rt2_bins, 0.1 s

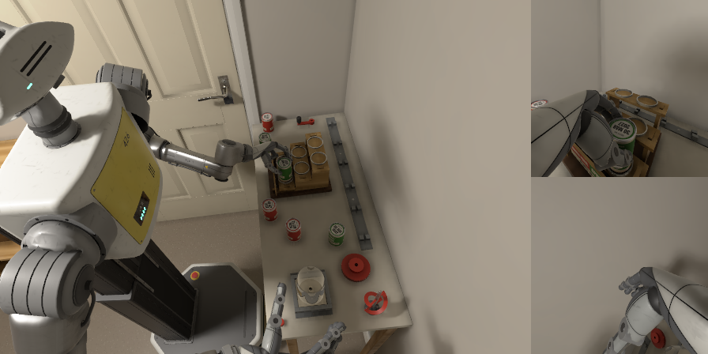R 476 -256 1266, 54 84 1, 78 -49 -38, 104, tips 9 -10 133, 25 112 135, 7 113 135, -11 113 131. L 432 355 925, 59 -26 -76, -54 -83 -14, 47, tips 13 -17 134, 26 -80 135, 6 -80 136, -11 -46 60. Base. Camera 464 -420 1894, -8 60 -80, 99 0 -11

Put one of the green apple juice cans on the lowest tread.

0 128 128 128 128 128 128 0 128 128 128 128 128 128 128 128 128 128 128 128 128 128 125 128 128 128 176 128 128 127 128 128 128 128 128 128 128 128 128 128 128 128
